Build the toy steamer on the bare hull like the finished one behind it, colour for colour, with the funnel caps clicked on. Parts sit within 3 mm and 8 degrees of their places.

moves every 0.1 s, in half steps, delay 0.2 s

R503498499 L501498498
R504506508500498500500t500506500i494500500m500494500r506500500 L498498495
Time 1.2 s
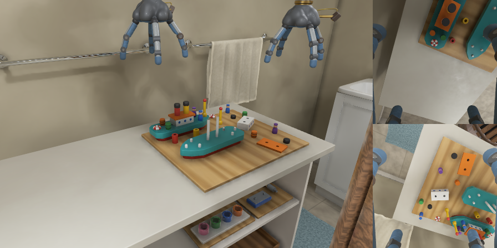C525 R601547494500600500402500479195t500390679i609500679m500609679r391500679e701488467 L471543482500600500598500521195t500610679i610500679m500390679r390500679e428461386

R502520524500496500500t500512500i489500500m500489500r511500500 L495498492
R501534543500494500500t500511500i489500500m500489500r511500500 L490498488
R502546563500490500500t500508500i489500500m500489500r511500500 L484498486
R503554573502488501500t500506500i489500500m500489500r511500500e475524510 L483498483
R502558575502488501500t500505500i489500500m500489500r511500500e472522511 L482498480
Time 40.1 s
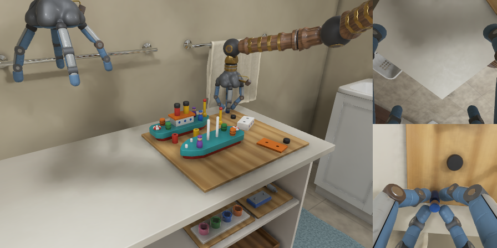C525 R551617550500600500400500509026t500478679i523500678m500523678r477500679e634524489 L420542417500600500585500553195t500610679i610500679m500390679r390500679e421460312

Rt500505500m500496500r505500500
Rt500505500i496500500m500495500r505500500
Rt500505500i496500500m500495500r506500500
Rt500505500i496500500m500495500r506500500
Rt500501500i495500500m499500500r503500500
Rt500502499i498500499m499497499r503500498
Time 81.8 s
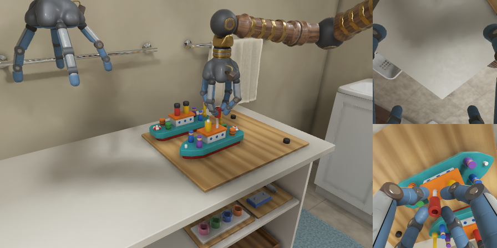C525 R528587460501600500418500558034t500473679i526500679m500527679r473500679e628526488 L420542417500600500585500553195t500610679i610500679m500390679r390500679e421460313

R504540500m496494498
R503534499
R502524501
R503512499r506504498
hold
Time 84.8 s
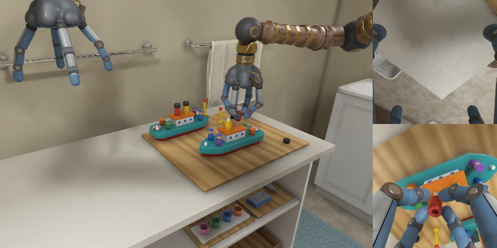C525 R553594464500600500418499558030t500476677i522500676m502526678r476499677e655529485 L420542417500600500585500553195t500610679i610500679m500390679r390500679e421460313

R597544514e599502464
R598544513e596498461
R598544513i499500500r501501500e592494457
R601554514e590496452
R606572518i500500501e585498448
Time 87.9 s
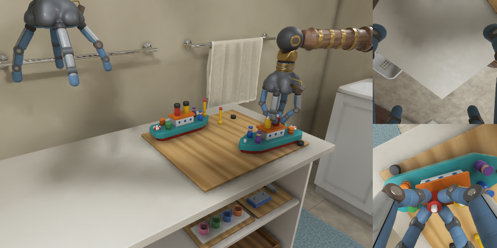C525 R584599470500600500418499557022t500479677i520500676m500520676r480500677e688524473 L420542416500600500585500553195t500610679i610500679m500390679r390500679e421461312

Rt500507497i489500495m500490495r510500495
R494500498t500508496i488500494m500489494r512500494e491496507
R482500496r511500494
R470498495
R459498496
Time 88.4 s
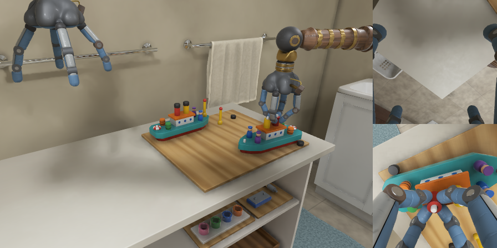C525 R582599469499600500418499557018t500481677i518500676m500518676r481500676e686524474 L420542416500600500585500553195t500610679i610500679m500390679r390500679e421460312

R455498496
R455500494
R455500494
R455498494
R455498494
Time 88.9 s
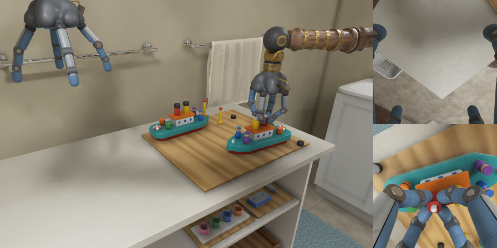C525 R570599468500600500418500557017t500481677i518499676m500518676r481500676e674527479 L420542416500600500585500553195t500610679i610500679m500390679r390500679e421460312

R455500494
R455500494e450502516
R457498495
R456498497
R455498494
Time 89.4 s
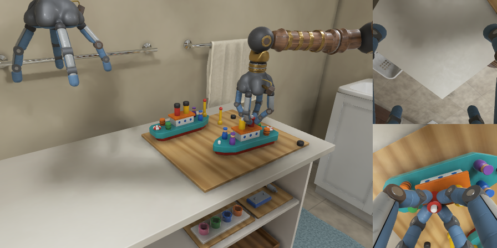C525 R557599467500600500418500557017t500481677i518499676m500518676r481500676e660529483 L420542416500600500585500553195t500610679i610500679m500390679r390500679e421460312

R455498494
R457498495
R457500495
R455500494
R455498494e450498507
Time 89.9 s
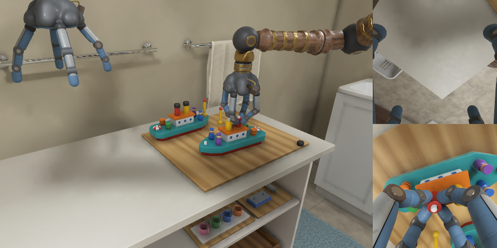C525 R545599466500600500418500557017t500481677i518499676m500518676r481500676e647530485 L420543416500600500585500553195t500610679i610500679m500390679r390500679e421460312

R457498495e450496507
R457498495e454498504
R456498497
R463498497
R472500496
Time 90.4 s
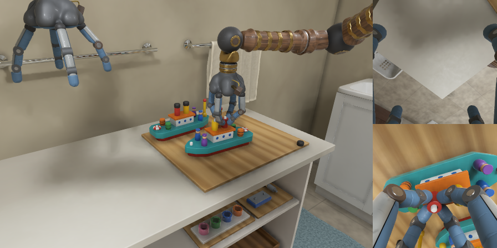C525 R532599465500600500418500557017t500481677i518499676m500518676r481500676e634530487 L420542416500600500585500553195t500610679i610500679m500390679r390500679e421460312

R482498498
R492498497
hold
hold
hold
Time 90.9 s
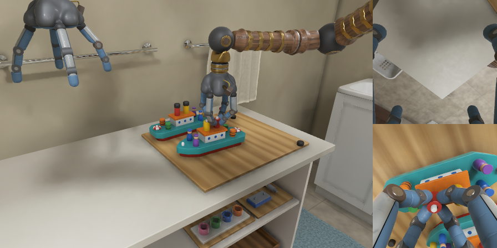C525 R527599464500600500418500557017t500481677i518499676m500518676r481500676e629530486 L420543416500600500585500553195t500610679i610500679m500390679r390500679e421460312

hold
hold
R504500501
hold
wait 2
Rt500504498i494500497m500495498r506500497
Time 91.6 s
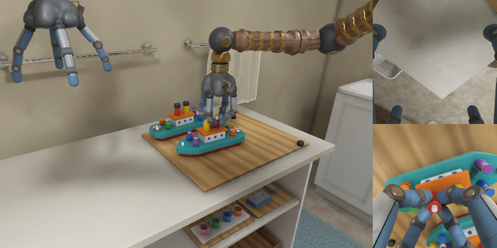C525 R527599464500600500418499557017t500481677i518499676m500518676r481500676e630530486 L420543416500600500585500553195t500610679i610500679m500390679r390500679e421460312

Rt500501500i499500500m500499500r501500500
Rt500499500i501500500m500501500r499500500
Rt500498500i502500500m500501500r499500500
Rm500501499r499500499
hold
hold
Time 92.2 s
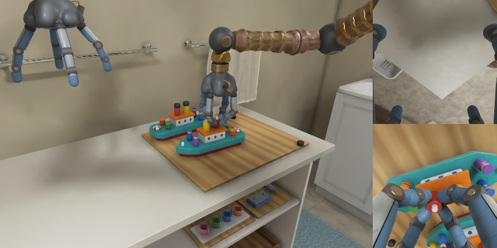C525 R527599465500600500418499557022t500478677i520500676m500520676r479500676e630530486 L420543416500600500585500553195t500610679i610500679m500390679r390500679e421460312

hold
hold
R503496499500488500500t500495500i505500500m500505501r495500501
R503496499500476500500t500490501i510500501m500511502r490500502
R503498499500472500500t500490501i511500502m500511502r489500502
R504498500500474500500t500493501m500509502r492500502
